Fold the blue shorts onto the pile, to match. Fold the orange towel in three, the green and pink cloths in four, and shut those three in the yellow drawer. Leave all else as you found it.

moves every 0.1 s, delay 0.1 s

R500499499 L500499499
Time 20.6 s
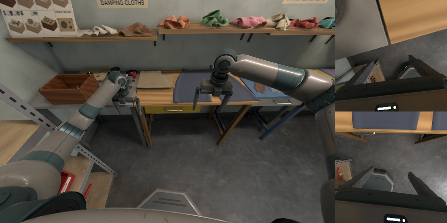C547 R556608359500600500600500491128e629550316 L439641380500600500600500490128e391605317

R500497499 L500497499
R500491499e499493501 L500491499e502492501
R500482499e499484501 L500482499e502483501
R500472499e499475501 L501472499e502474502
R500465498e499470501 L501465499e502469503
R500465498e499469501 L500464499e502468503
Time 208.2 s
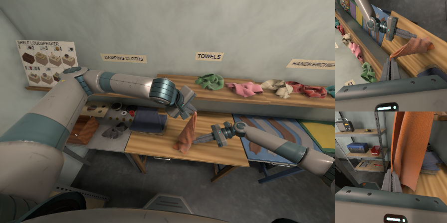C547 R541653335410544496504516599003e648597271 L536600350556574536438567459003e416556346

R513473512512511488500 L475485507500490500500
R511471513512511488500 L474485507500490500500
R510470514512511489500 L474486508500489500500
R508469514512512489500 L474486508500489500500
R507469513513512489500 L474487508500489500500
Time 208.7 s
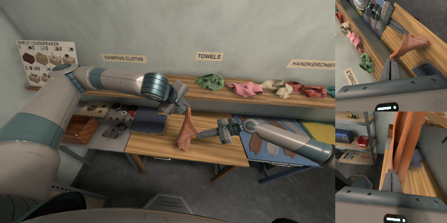C547 R546642341420557517519499598003e656585268 L526595353551574544444567451003e411553346

R505468512513512489500 L474488508500489500500
R503467512512511488500e506487499 L473489508501489500500e487490496
R500466513511510487500e500486511 L472490508501488500500e487490496
R498465514510508484500 L471490508501487499500
R496465515509507483500 L470491509501486499500
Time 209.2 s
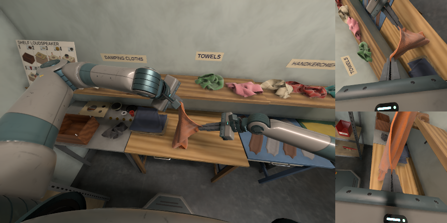C547 R548630346434565537532479593003e659576267 L516590357543574551452567444003e406549344

R494464515508507482500 L469491509501485499500
R492463515508507481500 L468491509502485499500
R491462514508507481500 L468491509502485499500
R491462514508507481500 L469492508502485499500
R491463513508507481500 L470493508502485499500
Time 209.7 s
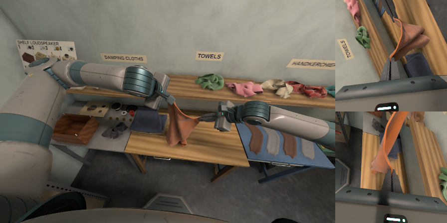C547 R546614352457575551532460586003e652572285 L504587361533572561466569436003e400546341

R492465512507506481500 L473494507502485499500
R493465511507506481500 L476496507502485499500
R494466510508505482500 L480497506502486499500
R495467509509504482500 L483498505502488499500
R496469508509503483500 L485499504502489500500
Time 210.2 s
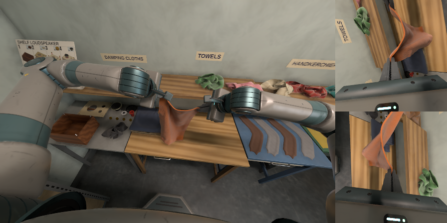C547 R544602356478577560527446579003e642566301 L495585364522570568479571433003e399545341

R497470507509502483500 L486499504502490500500
R497471507509502483500 L488499504503490500500
R498471507509502482500e466470531 L489499504503490499500
R498472506509502483500e468463528 L491499503503490499500e507497504
R498474505508502483500e469456524 L493499502502490499500e506492504
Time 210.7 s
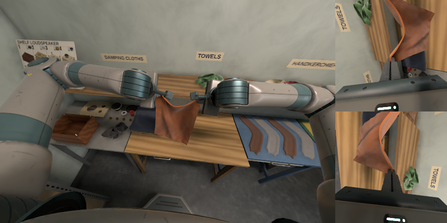C547 R542590360499571570514430570003e626553317 L490586366512568572489573433003e401546342

R499481503506502488500e479467517 L496498501e507490502
Re489478508
hold
hold
L500498499
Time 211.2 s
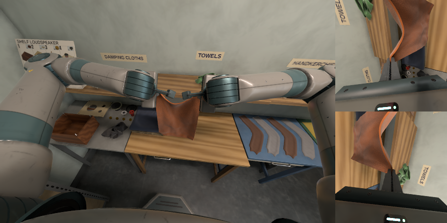C547 R542584361508567574507426567003e621543322 L489584367508567574493574433003e403542342

hold
hold
hold
L500500498
hold
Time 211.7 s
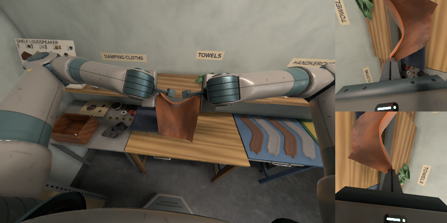C547 R542584361508567574507426567003e621542322 L489584367508567574493574433003e403542342

hold
R501499498
R501499498501499499500
L500499499
hold
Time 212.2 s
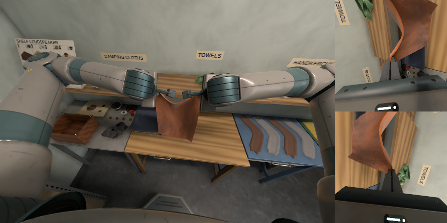C547 R543584361508567574507426566003e621543321 L489584367508567574493574433003e403542342

R499499499500500500500 B498498500
B492490500
R500499498 B481479499
B471468499
B465461498
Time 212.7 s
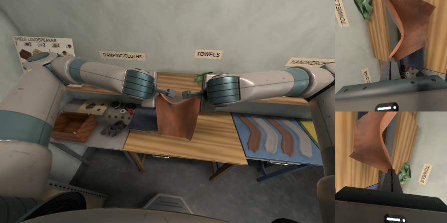C547 R543585360508567573506426567003e623542319 L490585366508568573494574433003e406542340

B464458498
B466461498
B473470499
B484482499
hold
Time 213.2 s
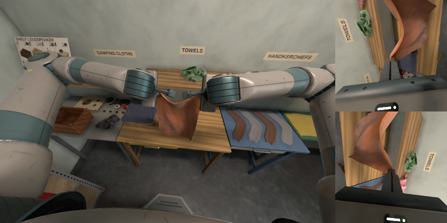C546 R542584362507567574507425566003e618543324 L488584368507567574493574434003e401543344

hold
hold
hold
hold
hold
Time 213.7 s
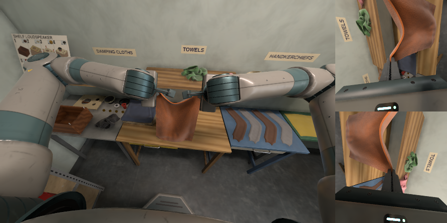C547 R543584361508567574507426567003e622543320 L489584366508567574494574433003e404542341

hold
L499500500
hold
hold
hold
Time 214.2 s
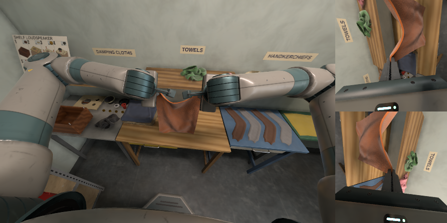C547 R543584361508567574507426567003e621543321 L489584367508567574493574433003e403542342

hold
hold
hold
hold
hold
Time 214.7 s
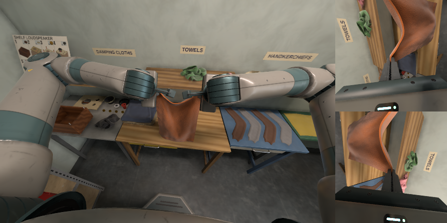C547 R542584361508567574507426567003e621543321 L489584367508567574493574433003e403542342

hold
hold
hold
hold
hold
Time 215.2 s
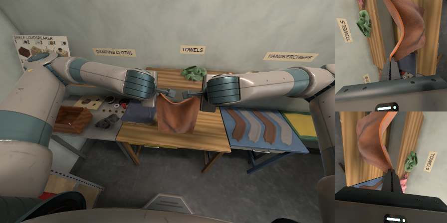C547 R542584361508567574507426567003e621543321 L489584367508567574493574433003e403542342

hold
hold
hold
hold
hold
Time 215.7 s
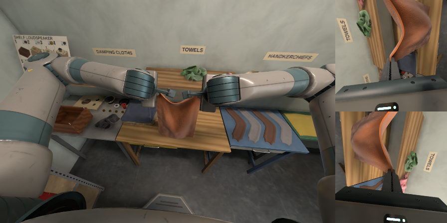C547 R542584361508567574507426567003e621543321 L489584367508567574493574433003e403542342

hold
hold
hold
hold
hold
